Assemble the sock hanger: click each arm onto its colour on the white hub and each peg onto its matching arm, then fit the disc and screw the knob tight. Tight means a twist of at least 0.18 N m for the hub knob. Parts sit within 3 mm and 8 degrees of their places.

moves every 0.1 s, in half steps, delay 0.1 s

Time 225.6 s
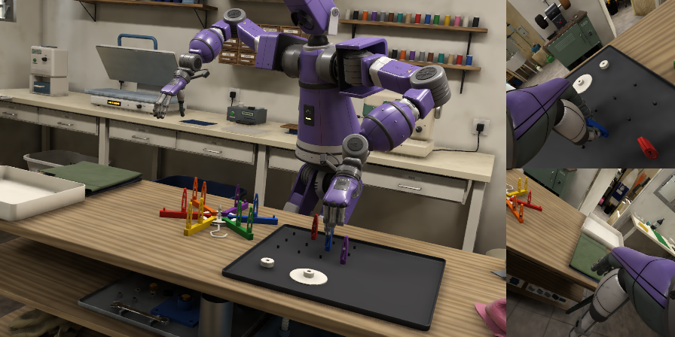C513 R429568751500600500444500417096t515488623i521606624m504606625r487607622e479478819 L558609572500600499540501592000t515466624i517445626m506457573r490460565e623516621

L500494500m500500497r500500497
L500486500m500500497
L500476500m500500497r500500497
L500472500
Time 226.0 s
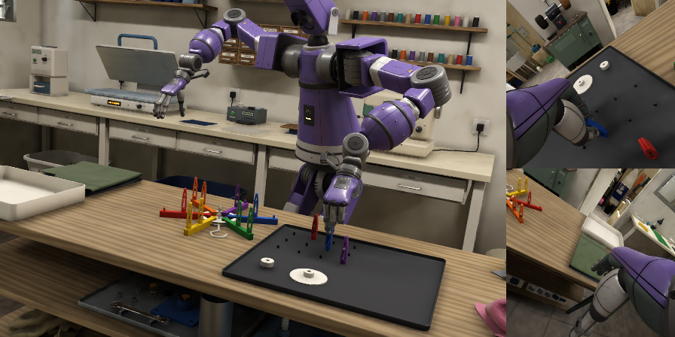C513 R429568750500600500444500417096t515488623i521606624m504606625r487607622e479478819 L558608572500600499540501592000t514466624i516445625m506457569r490460561e624516621

L500480500m500500497r500499497
hold
Lt506468486m500500497r500499498
hold
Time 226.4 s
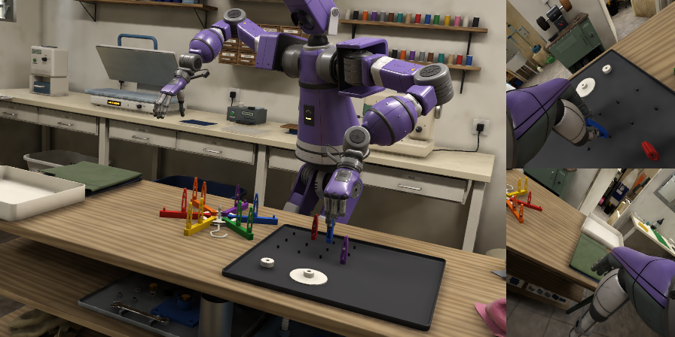C513 R429568751500600500444500417096t515488623i521606624m504606625r487607622e479478819 L558603572500600499540501592000t514465624i516445625m506456566r490459557e625515622

Li506530484m500499498r500503501
hold
Lr500503502
hold
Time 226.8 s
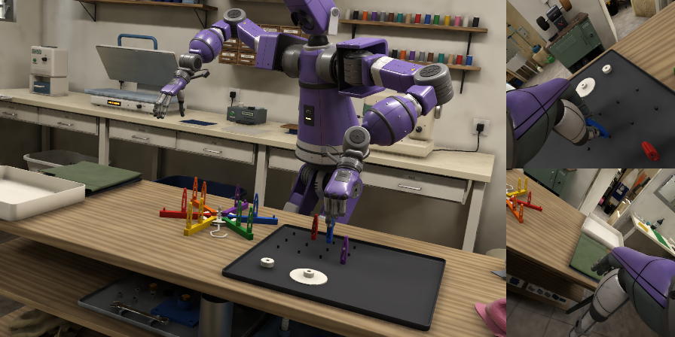C513 R429568751500600500444500417096t515488623i521606624m504606625r487607622e479478819 L558604572500600499540501592000t514465624i516445626m506455564r490461558e625515622

Lt505469486i506531483
hold
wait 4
L500478500
L500456502
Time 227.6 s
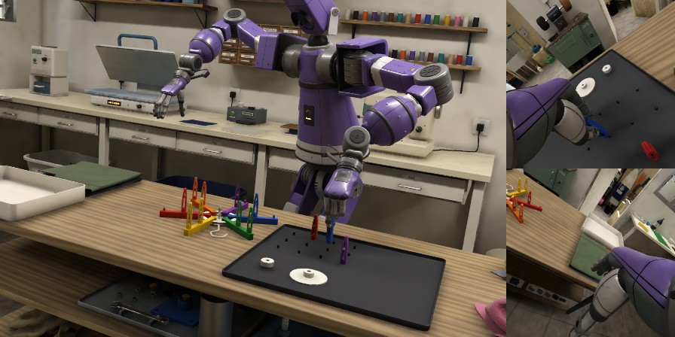C513 R429568751500600500444500417096t515488623i521606624m504606625r487607622e479478819 L558604572500600499540501592000t514465624i516445626m506455563r490462559e625515622

L492438513500494500500
L481438529500490500500
L463448552500482502500
L449464572500474500500
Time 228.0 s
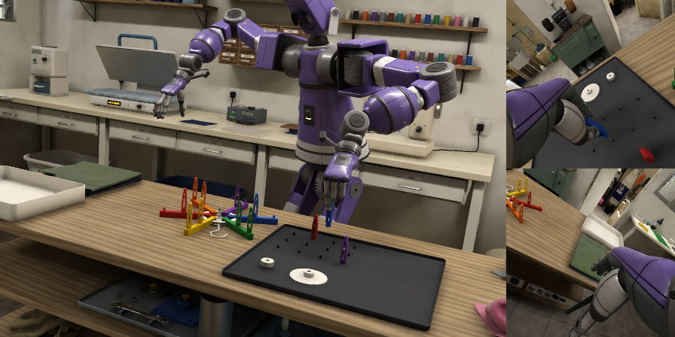C513 R429568751500600500444500417096t515488623i521606624m504606625r487607622e479478819 L556592575500600499536501593000t514465624i516445626m506455563r490462559e629512625

L441480585500470500500
L438492589500470500500e431506466
L438500591500470500500e411510462
L438502589498468500500e399512462
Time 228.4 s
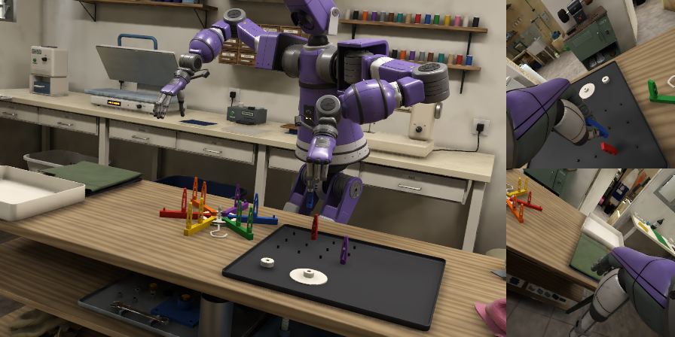C513 R429568751500600500444500417096t515488623i521606624m504606625r487607622e479478819 L544587593499600499516501599000t514465624i516445626m506455563r490462559e620513620

L437512593498468500500e382522467
L439518585500470500500e378528479
L447536574500474500500e388536491
L460552558500480500500e407542500
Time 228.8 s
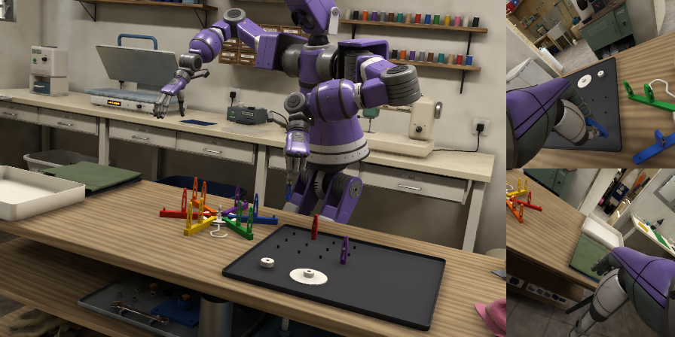C513 R429568751500600500444500417096t515488623i521606624m504606625r487607622e479478819 L531588611499600497493503600000t514465624i516445626m506455563r490462559e597518613

L478556535500490500500e442536506
L491552515
L497530504
L500512500500500500500
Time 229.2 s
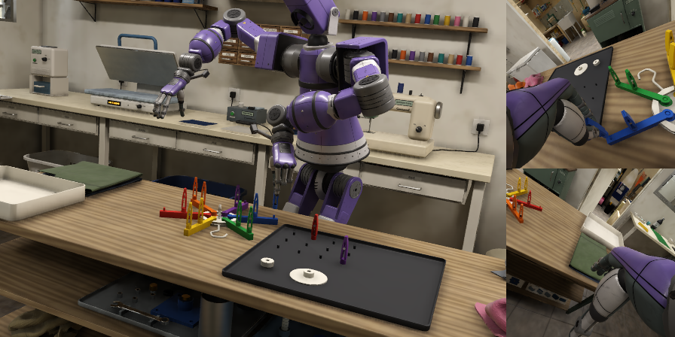C513 R429568751500600500444500417096t515488623i521606624m504606625r487607622e479478819 L525599620500600497484503599000t514465624i516445626m506455563r490462559e583525614

hold
hold
L500506500
L500512500
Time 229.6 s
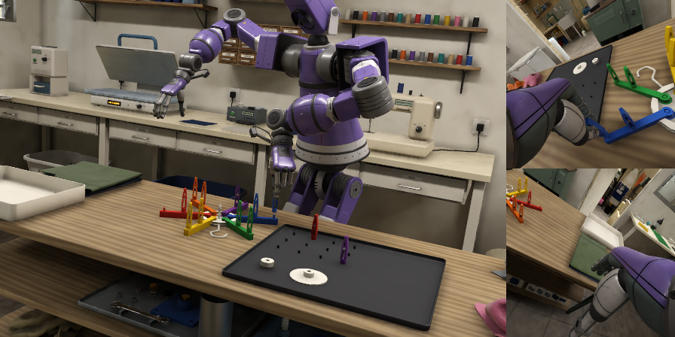C513 R429568751500600500444500417096t515488623i521606624m504606625r487607622e479478819 L525601620500600497484503599000t514465624i516445626m506455563r490462559e583526614

L500512500
L500508500
L500508500
L500510500
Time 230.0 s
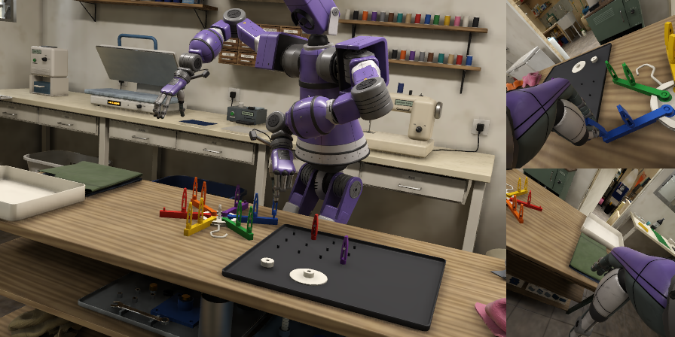C513 R429568751500600500444500417096t515488623i521606624m504606625r487607622e479478819 L525603620500600497484503599000t514465624i516445626m506455563r490462559e583527614

hold
hold
hold
L500508500
L500516500
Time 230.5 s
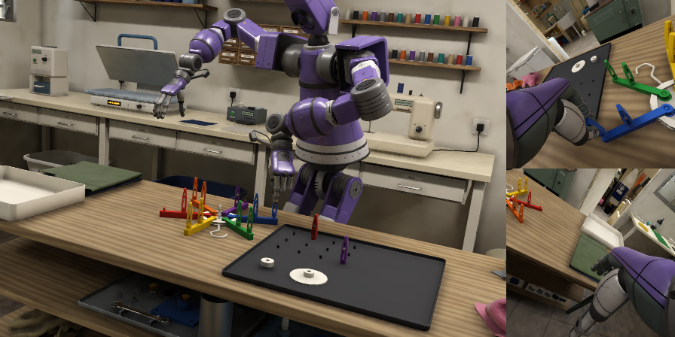C513 R429568751500600500444500417096t515488623i521606624m504606625r487607622e479478819 L525604620500600497484503599000t514465624i516445626m506455563r490462559e582528614

L502518500
L502518500
L500514500
hold
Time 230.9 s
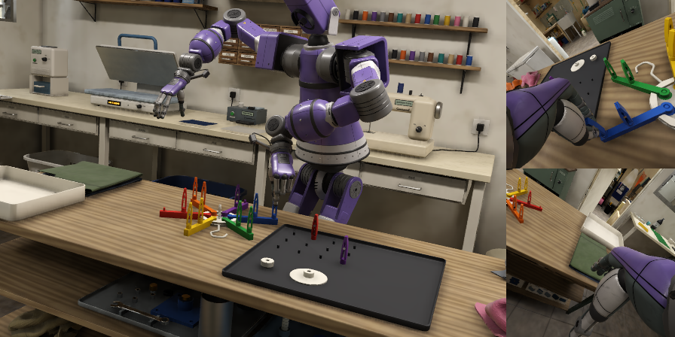C513 R429568751500600500444500417096t515488623i521606624m504606625r487607622e479478819 L525606619499600497484503599000t514465624i516445626m506455563r490462559e582529615

L502514500
L502512500
L502506500
L502500500
L500494500
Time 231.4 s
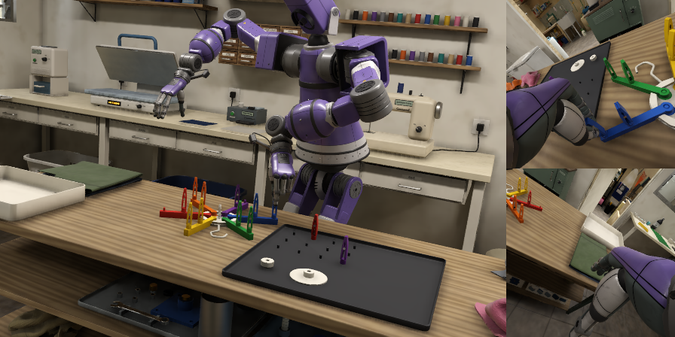C513 R429568751500600500444500417096t515488623i521606624m504606625r487607622e479478819 L525606620499600497484503599000t514465624i516445626m506455563r490462559e582529615

L500490500
L500490500
hold
hold
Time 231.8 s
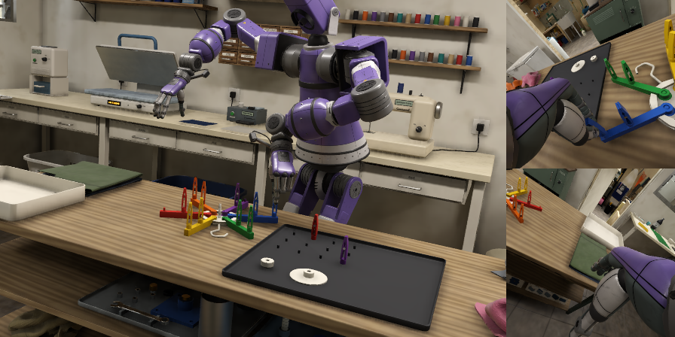C513 R429568751500600500444500417096t515488623i521606624m504606625r487607622e479478819 L525604620500600497484503599000t514465624i516445626m506455563r490462559e583528614

hold
L500504500t503484494i503517493
L500510500t501500500i500501500
Lt500501500i500499500
Lt500501500i499499500
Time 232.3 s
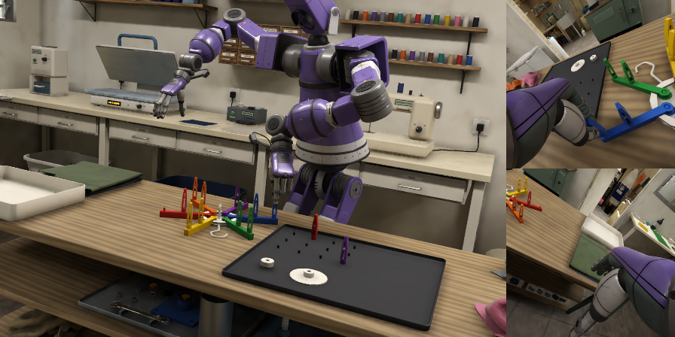C513 R429568751500600500444500417096t515488623i521606624m504606625r487607622e479478819 L525606620500600497484503599002t514467624i517444626m506455563r490462559e583529615

L500500500t500501499i500498499
L500494500t500502499i499498499e496490497
L500476500t501508500i499490499m500500502r500499503
L500460500t501512501i499486500m500501507r500499504
L505450493t501509500m500500505r500499504
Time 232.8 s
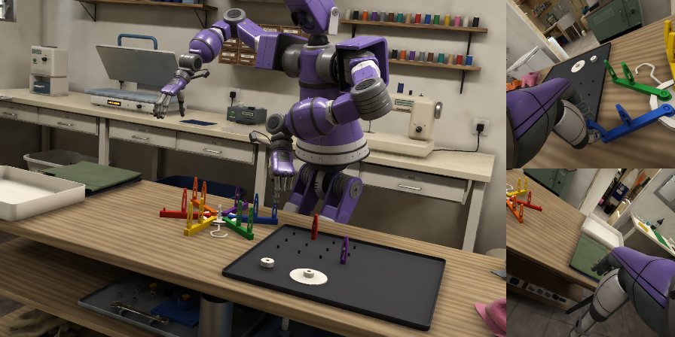C513 R429568750500600500444500417096t515488623i521606624m504606625r487607622e479478819 L525603620499600497484503599008t514470624i516439625m506455564r490462560e582527614

L511450482500504500500t500504500m500500502r500498504
L523462459502510498500m500500502
L537476437502516498500m500501505r500499502
L549488417500520500500e594468506
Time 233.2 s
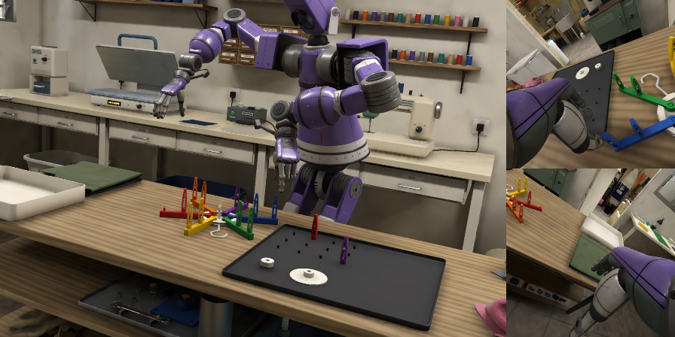C513 R429568751500600500444500417096t515488623i521606624m504606625r487607622e479478819 L528594615500600498487502599022t515479624i515428625m506456569r490460565e590521613

L554496410500522500500r500500501e595472514
L555500406500524500500e592478520
L555500406502524500500m500500501
L557500404502524500500
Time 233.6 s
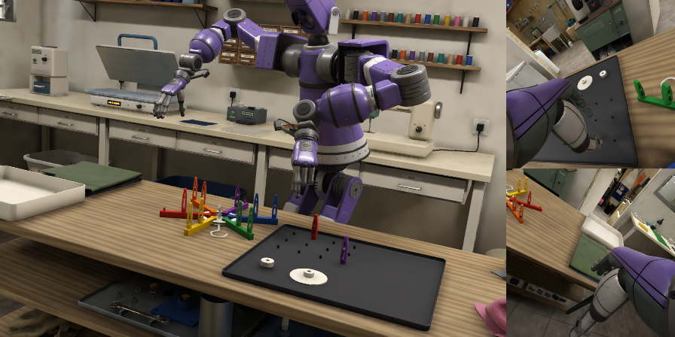C513 R429568750500600500444500417096t515488623i521606624m504606625r487607622e479478819 L539592596500600498503502600022t515479624i515427625m506457573r490460566e610515616

L557498404500524500500
L556502408500522500500
L557500404500522500500
L555500406500524500500
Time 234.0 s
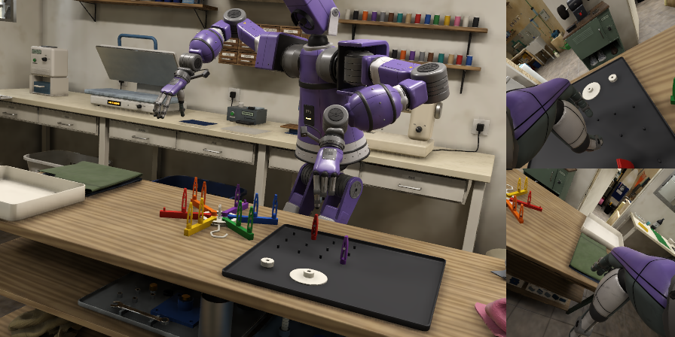C513 R429568751500600500444500417096t515488623i521606624m504606625r487607622e479478819 L551592576500600500521500598022t515479624i515427625m506457574r490460566e623513621

L549502415500522500500
L543512426500518500500
L535524441500514500500
L520536465500508500500
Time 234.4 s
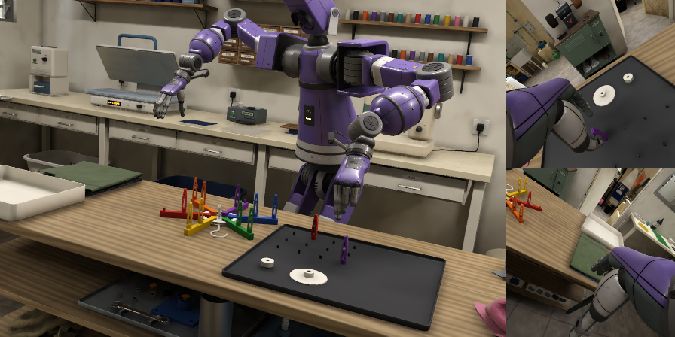C513 R429568751500600500444500417096t515488623i521606624m504606625r487607622e479478819 L562593558500600500536500593022t515479624i515427625m506457574r490460566e625513622

L506538487498504500500
L502526498
L500510500
hold
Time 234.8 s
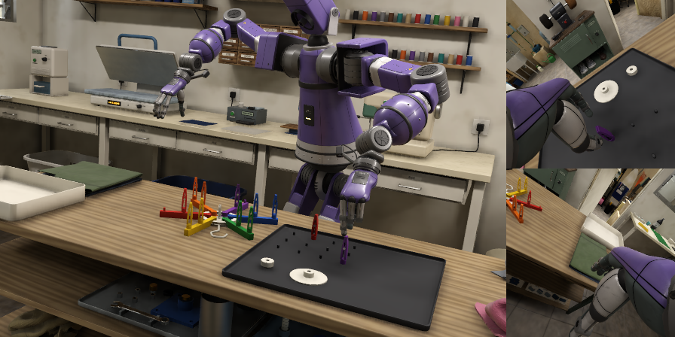C513 R429568750500600500444500417096t515488623i521606624m504606625r487607622e479478819 L565600553500600500540500592022t515479624i515427625m506457574r490460566e622515621

L500500500
L500502500t500498500i499502500
L502516498t500496500i499505500
L502530498t500496500i500505500e481502491
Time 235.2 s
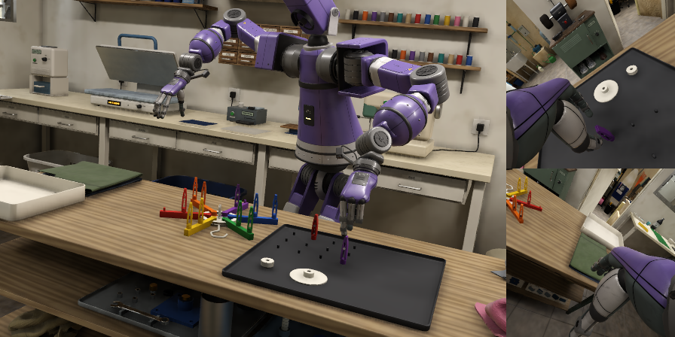C513 R429568751500600500444500417096t515488623i521606624m504606625r487607622e479478819 L565600553500600500540500592020t515478624i515428625m506457574r490460566e622515621

L500536500502500500500t500496500i500505500e481504493
L498530500t500497500i500505500
L502526502t500497500i500505500
L500514500t500497500i501506500
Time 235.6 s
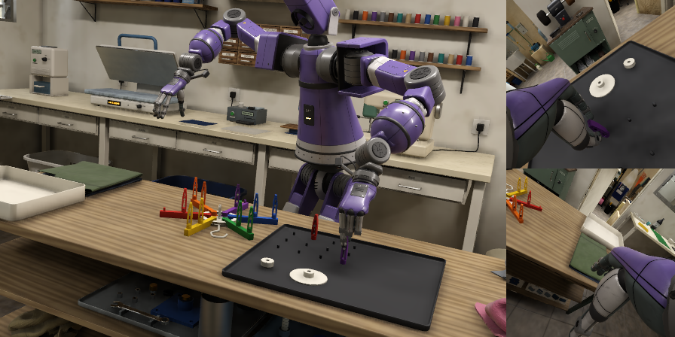C513 R429568750500600500444500417096t515488623i521606624m504606625r487607622e479478819 L565608553500600501540499592013t515473624i515434626m506457574r490460566e618516619

L500508500t500497500i501506500
Lt500496500i501506500
Lt500496500i500505500
Lt500496500i500506500
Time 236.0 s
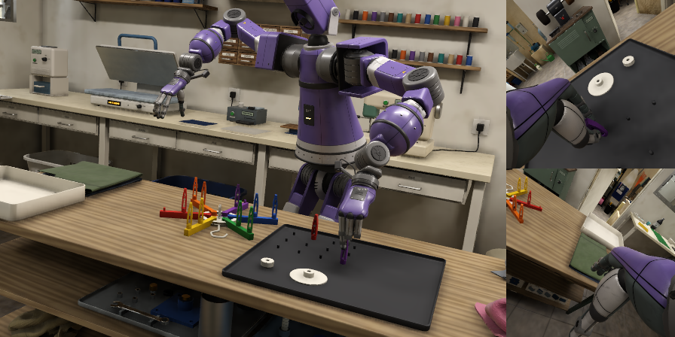C513 R429568751500600500444500417096t515488623i521606624m504606625r487607622e479478819 L565609553500600501540499592005t515469624i516442626m506457574r490460566e617517619

Lt500496500i501506500
Lt500495499i501507498
Lt501483494i503518492m500500498r500500497
Lt503471488i505527485m500500497
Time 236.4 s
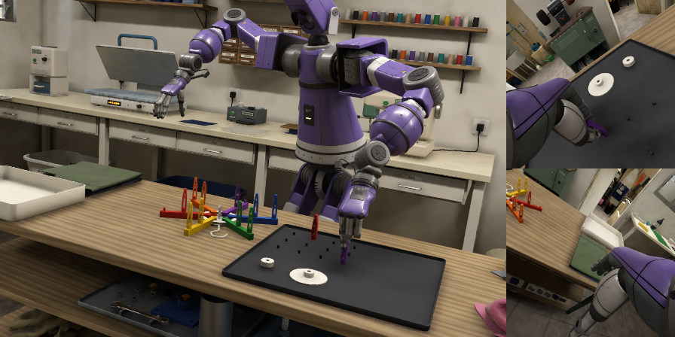C513 R429568751500600500444500417096t515488623i521606624m504606625r487607622e479478819 L565609553500600500540500592002t515468625i516445626m506457574r490460566e617517619

Lt504469485i506529483m500500497r500500497
L500498500t504468485i506531483m500500497r500500497
L500492500t505469486m500500497r500500497
L500486500i506531483m500500497r500500497
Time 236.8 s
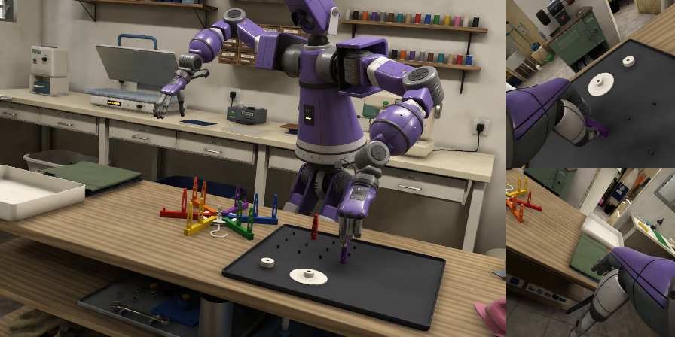C513 R429568750500600500444500417096t515488623i521606624m504606625r487607622e479478819 L565609553500600500540500592000t514465624i517445626m506457570r490460562e617517619

L502478500m500500497r500499497
L502474500
L500482500m500500497r500499498
L500494500
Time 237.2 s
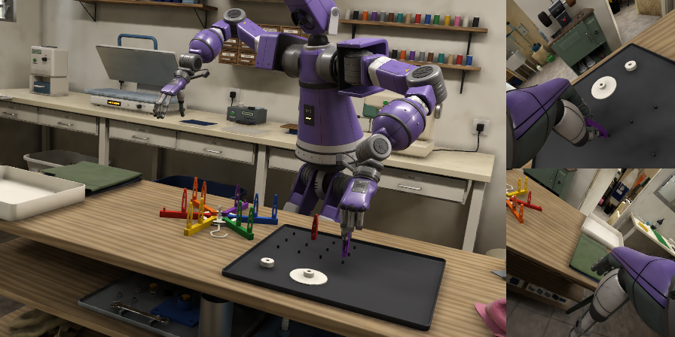C513 R429568751500600500444500417096t515488623i521606624m504606625r487607622e479478819 L565604553500600500540500592000t514466624i516445625m506457567r490459558e620516620

Lm500500497r500499498
hold
Lt506469486m500499498r500503501
hold
Lr500503502
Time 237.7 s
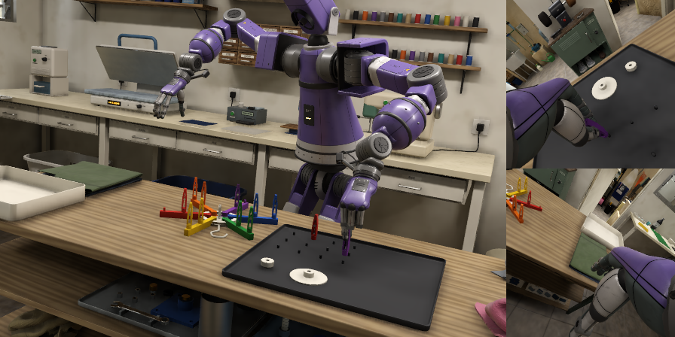C513 R429568751500600500444500417096t515488623i521606624m504606625r487607622e479478819 L565604553500600500540500592000t514466624i516445625m506456563r490460557e620516620

hold
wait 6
L497478506500498500500
L492456511
L481438529500496500500
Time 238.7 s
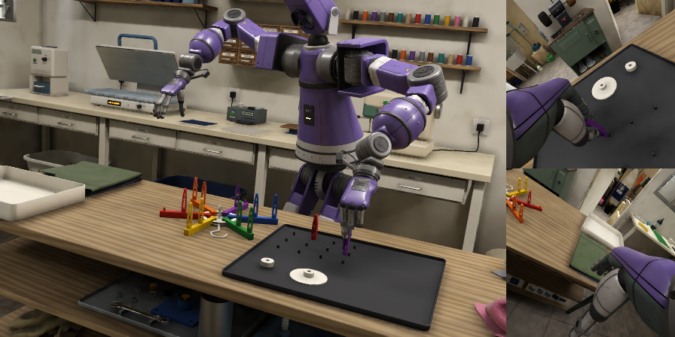C513 R429568750500600500444500417096t515488623i521606624m504606625r487607622e479478819 L565602553500600501540499592000t514466624i516445625m506455563r490462559e621515620

L471434550500492500500
L458438570500488500500
L447450586500486500500
L439466597500484500500
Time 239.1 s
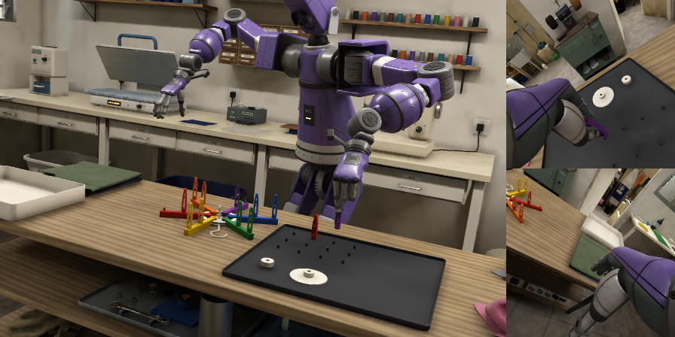C513 R429568751500600500444500417096t515488623i521606624m504606625r487607622e479478819 L559589563500600500534500594000t514466624i516445625m506455563r490462559e627512623

L438482599500482500500
L438494601500482500500
L435498605500484500500e442502472
L436502603502484500500
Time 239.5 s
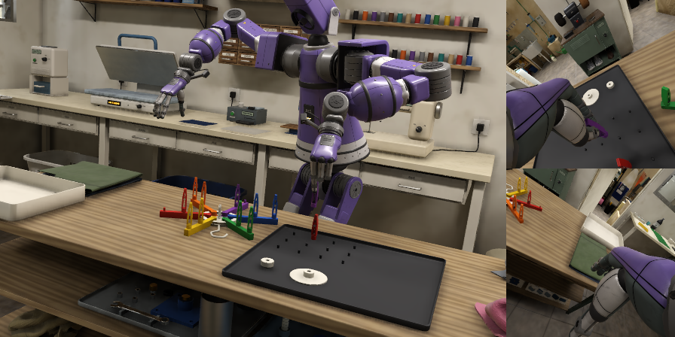C513 R429568751500600500444500417096t515488623i521606624m504606625r487607622e479478819 L546584584499600499522501598000t514466624i516445625m506455563r490462559e623513621

L436500601500484500500
L438502603502484498500
L438502601502482498500e386514476
L436502601500482498500e375514483
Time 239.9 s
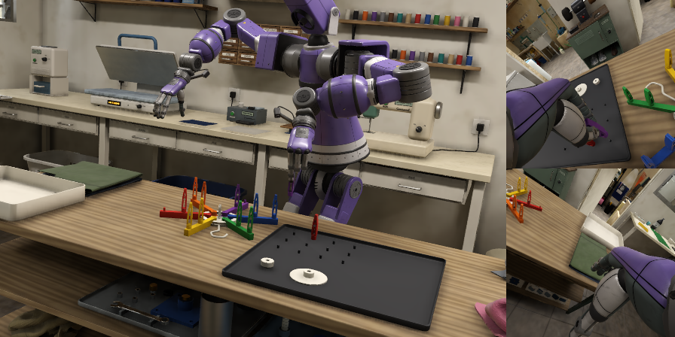C513 R429568751500600500444500417096t515488623i521606624m504606625r487607622e479478819 L532584606499600499510501599000t514466624i516445625m506455563r490462559e606514614

L436500603500484498500e369520496
L435500605500484500500e367526508
L438504601500484500500e365516519
L440518601502484500500e358500532
